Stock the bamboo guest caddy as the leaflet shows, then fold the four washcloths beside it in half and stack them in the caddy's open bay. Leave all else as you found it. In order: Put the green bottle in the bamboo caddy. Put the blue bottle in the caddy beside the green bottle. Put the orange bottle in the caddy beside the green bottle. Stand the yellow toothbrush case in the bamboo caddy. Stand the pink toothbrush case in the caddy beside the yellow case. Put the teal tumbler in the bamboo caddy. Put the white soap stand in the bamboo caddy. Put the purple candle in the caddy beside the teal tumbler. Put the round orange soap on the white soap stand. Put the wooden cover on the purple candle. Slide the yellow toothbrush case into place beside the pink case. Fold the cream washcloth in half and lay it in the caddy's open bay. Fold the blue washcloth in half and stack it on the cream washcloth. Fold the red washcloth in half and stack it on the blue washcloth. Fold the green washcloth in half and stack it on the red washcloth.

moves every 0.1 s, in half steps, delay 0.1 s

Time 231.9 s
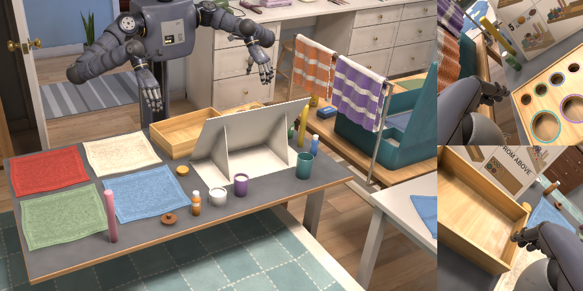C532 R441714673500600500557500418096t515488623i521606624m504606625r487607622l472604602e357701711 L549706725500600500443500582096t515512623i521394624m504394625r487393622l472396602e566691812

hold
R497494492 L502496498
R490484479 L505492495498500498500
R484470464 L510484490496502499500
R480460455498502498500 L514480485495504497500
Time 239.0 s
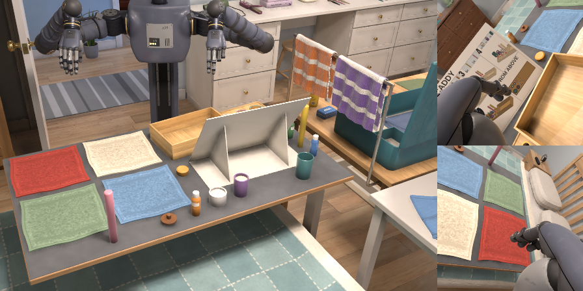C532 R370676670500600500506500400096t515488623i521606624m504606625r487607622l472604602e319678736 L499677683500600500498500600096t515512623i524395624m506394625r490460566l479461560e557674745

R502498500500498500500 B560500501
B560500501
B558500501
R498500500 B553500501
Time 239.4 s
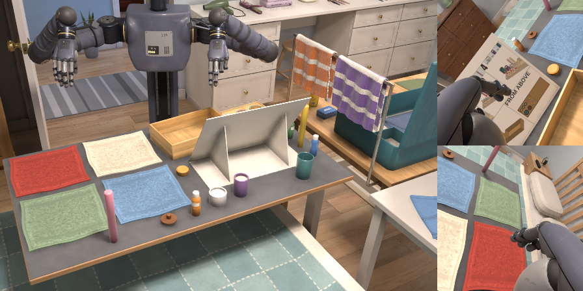C532 R372676643500600500507500400096t515488623i521606624m504606625r487607622l472604602e321678710 L502678657500600500498500600096t515512623i524395624m506394625r490460566l479461560e558674720

B544500501
B533500500
B521500500
hold
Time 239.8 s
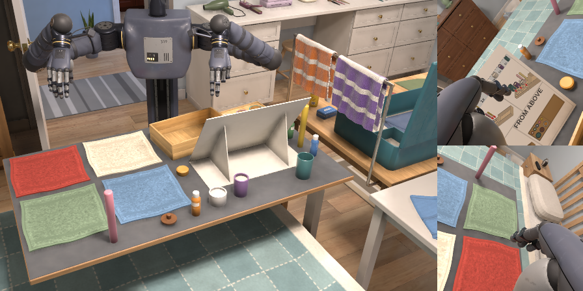C532 R374677624500600500507500400096t515488623i521606624m504606625r487607622l472604602e323678690 L503678639500600500498500600096t515512623i524395624m506394625r490460566l479461560e560674700

hold
B500500500
R500500502 L500500502
Re498498502 Le502498502
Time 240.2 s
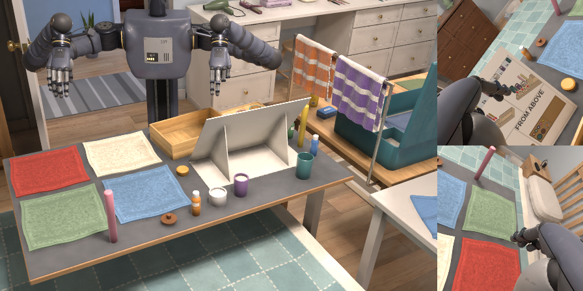C532 R374676625500600500507500400096t515488623i521606624m504606625r487607622l472604602e323678688 L503677639500600500498500600096t515512623i524395624m506394625r490460566l479461560e560674698

Re497494505 Le503494504
Re495488509 Le505488505
Re492486512 Le506486509
Re492484514 Le506486511
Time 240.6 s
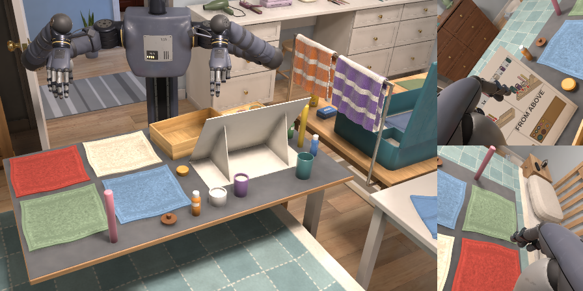C532 R374676624500600500507500400096t515488623i521606624m504606625r487607622l472604602e322677688 L503677638500600500498500600096t515512623i524395624m506394625r490460566l479461560e561672699

Re490482514 Le506484511
R500502498e491478516 L500502498e508480513
Re491478516 Le508480513
Re491476516 Le506478513
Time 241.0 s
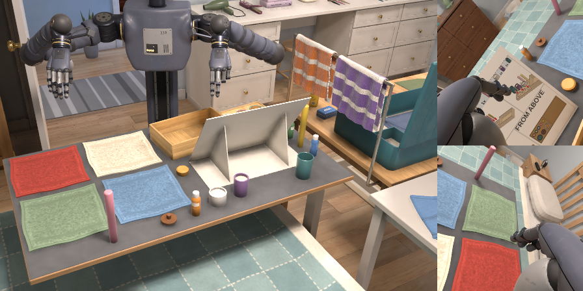C532 R374676624500600500507500400096t515488623i521606624m504606625r487607622l472604602e321673691 L503678638500600500498500600096t515512623i524395624m506394625r490460566l479461560e562669701

Re491474516 Le506478513
Re493474516 Le506476513
Re493474516 L500500500e506476513
Re492474514 Le504478511
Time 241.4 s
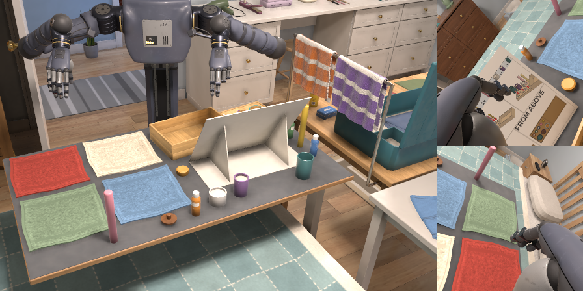C532 R374676624500600500507500400096t515488623i521606624m504606625r487607622l472604602e319667695 L503678638500600500498500600096t515512623i524395624m506394625r490460566l479461560e564664704

Re494478511 Le504482510
R500498502e495482509 Le503484508
Re497484507 L500498500e503486506
Re499488504 Le501490506
